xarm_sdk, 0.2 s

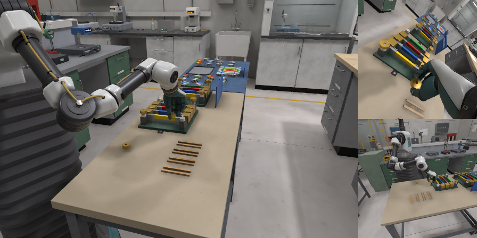R 446 -363 961, -1 -1 -100, 85 53 -1, 25, tips 15 24 124, 21 65 125, 4 64 125, -12 58 122, -28 61 109. Base. Camera -176 -1062 1381, 62 66 -43, 72 -69 -1
arm.set_servo_cartesian([445.5, -363.4, 960.7, -179.4, 0.0, 122.0])
arm.set_gripper_position(226)
arm.move_thumb(14.7, 24.2, 124.3)
arm.move_index(20.9, 65.2, 125.3)
arm.move_middle(4.3, 64.2, 125.3)
arm.move_ring(-12.3, 58.4, 121.7)
arm.move_little(-28.0, 60.6, 109.5)
base.move(0.0, 0.0, 0.0)

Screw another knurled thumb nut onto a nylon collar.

arm.set_servo_cartesian([466.3, -360.7, 965.8, -179.8, 0.3, 135.4])
arm.set_gripper_position(81)
arm.move_thumb(15.8, 37.8, 121.3)
arm.move_index(20.9, 58.2, 123.9)
arm.move_middle(4.3, 61.2, 124.3)
arm.move_ring(-12.4, 58.4, 121.7)
base.move(0.2, 0.1, 0.0)
